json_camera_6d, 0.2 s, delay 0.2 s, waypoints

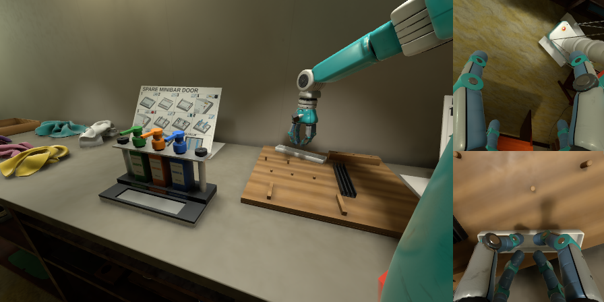R 276 -33 666, -1 92 39, -5 -39 92, 22, tips 0 -18 123, 18 0 123, 0 18 123, -17 0 123. L -403 -47 -149, 0 92 39, 70 -28 66, 126, tips 0 73 123, 73 0 123, 0 -73 123, -73 0 123. Base. Head -46 23. Camera 1115, 0 -92 -39
{"right": {"position": [0.276, -0.033, 0.666], "rotation": [-0.999, 0.010, -0.046, -0.046, -0.393, 0.918], "gripper": 0.022, "thumb": [0.000, -0.018, 0.123], "index": [0.018, 0.000, 0.123], "middle": [0.000, 0.018, 0.123], "ring": [-0.017, 0.000, 0.123]}, "left": {"position": [-0.403, -0.047, -0.149], "rotation": [-0.714, -0.273, 0.644, 0.700, -0.282, 0.657], "gripper": 0.126, "thumb": [0.000, 0.073, 0.123], "index": [0.073, 0.000, 0.123], "middle": [0.000, -0.073, 0.123], "ring": [-0.073, 0.000, 0.123]}, "base": [0.000, 0.000, 0.000], "head": [-0.797, 0.404]}

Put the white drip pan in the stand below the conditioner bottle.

{"right": {"position": [0.276, -0.003, 0.684], "rotation": [-0.999, 0.012, -0.045, -0.046, -0.395, 0.918], "gripper": 0.022, "thumb": [0.000, -0.018, 0.123], "index": [0.018, 0.000, 0.123], "middle": [0.000, 0.018, 0.123], "ring": [-0.017, 0.000, 0.123]}, "left": {"position": [-0.404, -0.048, -0.149], "rotation": [-0.715, -0.274, 0.643, 0.699, -0.281, 0.657], "gripper": 0.126, "thumb": [0.000, 0.073, 0.123], "index": [0.073, 0.000, 0.123], "middle": [0.000, -0.073, 0.123], "ring": [-0.073, 0.000, 0.123]}, "base": [0.000, 0.000, 0.000], "head": [-0.794, 0.403]}
